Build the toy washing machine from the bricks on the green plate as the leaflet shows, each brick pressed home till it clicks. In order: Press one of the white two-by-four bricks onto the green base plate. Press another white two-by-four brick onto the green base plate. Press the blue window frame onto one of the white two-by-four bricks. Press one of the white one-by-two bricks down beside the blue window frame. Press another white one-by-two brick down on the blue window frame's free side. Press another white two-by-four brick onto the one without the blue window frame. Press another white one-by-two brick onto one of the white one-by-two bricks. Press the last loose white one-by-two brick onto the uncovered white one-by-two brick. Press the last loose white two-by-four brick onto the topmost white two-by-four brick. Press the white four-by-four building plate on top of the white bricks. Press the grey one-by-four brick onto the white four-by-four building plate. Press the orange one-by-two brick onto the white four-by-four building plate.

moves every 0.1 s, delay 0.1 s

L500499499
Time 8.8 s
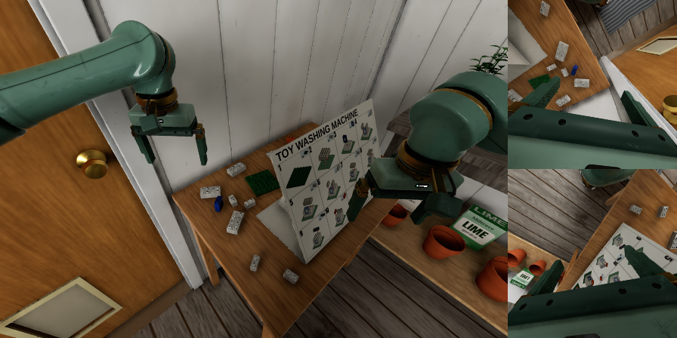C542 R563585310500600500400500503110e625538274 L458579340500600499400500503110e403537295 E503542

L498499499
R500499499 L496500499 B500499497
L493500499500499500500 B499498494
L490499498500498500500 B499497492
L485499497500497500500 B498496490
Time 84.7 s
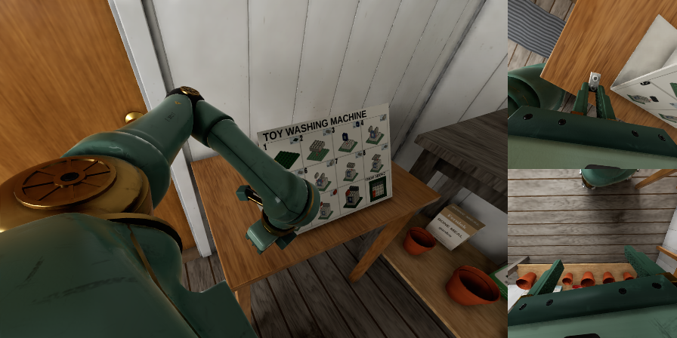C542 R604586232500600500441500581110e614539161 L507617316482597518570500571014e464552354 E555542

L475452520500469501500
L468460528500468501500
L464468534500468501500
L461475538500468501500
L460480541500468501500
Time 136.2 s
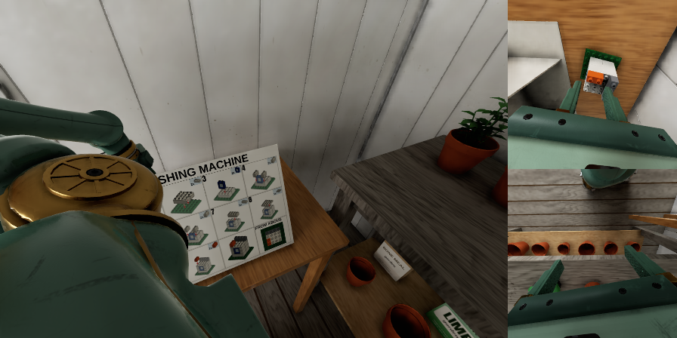C542 R609586236500600500441500581110e615533164 L427618358526596506479500598040e394524299 E555542

L500466499500500500540
L500475499500500499511
L500486500
L500494500
hold
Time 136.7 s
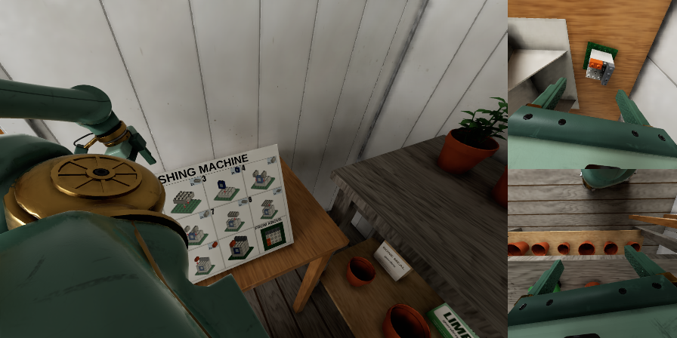C542 R609586236500600500441500581110e615533164 L427605358526596506478500598089e394517294 E555542

hold
L500500500
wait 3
L501500500
hold
L500500500
hold
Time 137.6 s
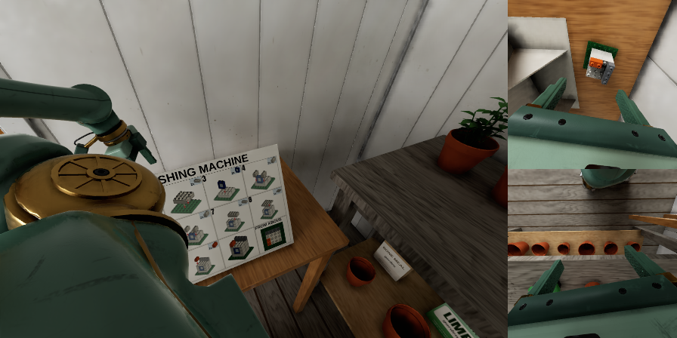C542 R609586236500600500441500581110e615533164 L427605358527596506478500598089e394517294 E555542

hold
hold
hold
hold
hold
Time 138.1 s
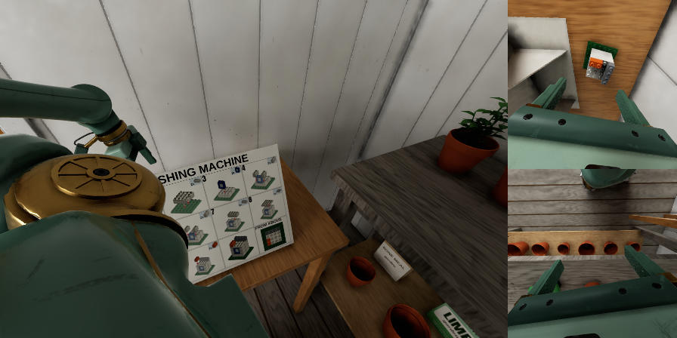C542 R609586236500600500441500581110e615533164 L427605358527596506478500598089e394517294 E555542

hold
hold
hold
hold
hold
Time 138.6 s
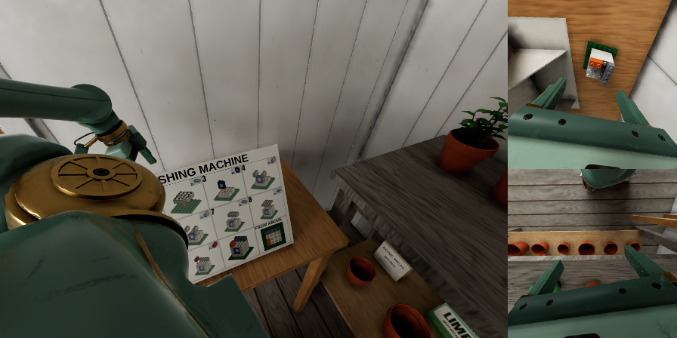C542 R609586236500600500441500581110e615533164 L427605358527596506478500598089e394517294 E555542

done
